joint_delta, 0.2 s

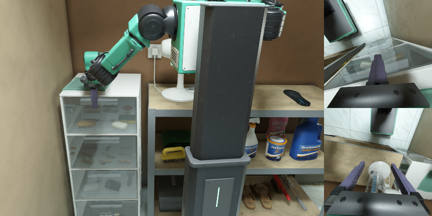R joints 96 33 -80 97 -84 102 -115, 386 -48 1126, 0 0 -100, 0 100 0, 80. L joints 15 42 -11 79 43 -91 -17, 425 438 836, -3 0 -100, 31 95 -1, 0. Torso joints 842. Camera -829 289 1350, 91 -13 -39, -13 -99 3

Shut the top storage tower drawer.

R500500500499500500499500 L497503505509502493502513
